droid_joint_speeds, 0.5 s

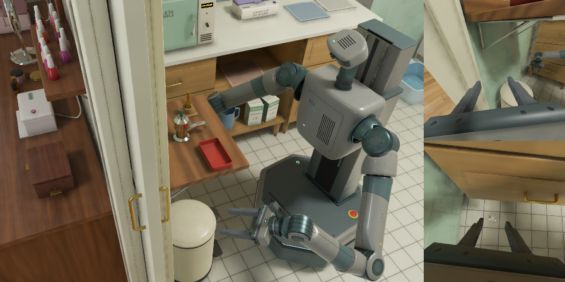R joints 30 43 -35 61 -147 82 110, 557 -618 251, -8 -33 -94, -97 24 0, 62. L joints 37 36 -20 115 -107 66 -10, 665 135 700, 51 -75 -42, -82 -58 5, 76. Torso joints 353. Camera 1185 729 1858, -42 -58 -70, -83 55 5

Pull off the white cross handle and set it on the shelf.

[0.00, -0.01, 0.00, -0.02, 0.00, -0.01, 0.00, 0.52, 0.00, 0.00, 0.00, -0.01, 0.00, -0.01, -0.01, 0.40, -0.007]
